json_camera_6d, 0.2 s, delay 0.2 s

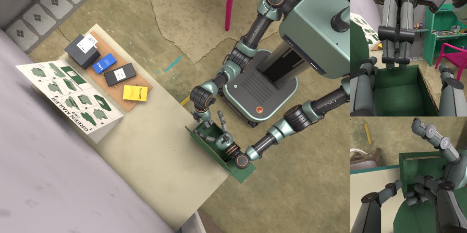R 126 30 1401, 10 47 88, 71 59 -39, 25, tips 0 -23 145, 12 20 146, -12 20 147. L 155 30 1415, -62 -74 25, 78 -59 19, 126, tips 0 75 146, 12 -74 147, -12 -74 147. Base. Camera 2337, 0 -13 -99
{"right": {"position": [0.126, 0.030, 1.401], "rotation": [0.699, -0.661, 0.272, 0.708, 0.587, -0.392], "gripper": 0.025, "thumb": [0.000, -0.023, 0.145], "index": [0.012, 0.020, 0.146], "middle": [-0.012, 0.020, 0.147]}, "left": {"position": [0.155, 0.030, 1.415], "rotation": [-0.010, -0.313, -0.950, 0.784, -0.592, 0.187], "gripper": 0.126, "thumb": [0.000, 0.075, 0.146], "index": [0.012, -0.074, 0.147], "middle": [-0.012, -0.074, 0.147]}, "base": [0.000, 0.000, 0.000]}

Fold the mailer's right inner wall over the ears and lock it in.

{"right": {"position": [0.120, 0.032, 1.400], "rotation": [0.700, -0.657, 0.280, 0.708, 0.585, -0.395], "gripper": 0.026, "thumb": [0.000, -0.023, 0.145], "index": [0.012, 0.021, 0.146], "middle": [-0.012, 0.020, 0.147]}, "left": {"position": [0.153, 0.028, 1.399], "rotation": [-0.103, -0.262, -0.960, 0.793, -0.605, 0.080], "gripper": 0.126, "thumb": [0.000, 0.075, 0.146], "index": [0.012, -0.074, 0.147], "middle": [-0.012, -0.076, 0.146]}, "base": [0.000, 0.000, 0.000]}
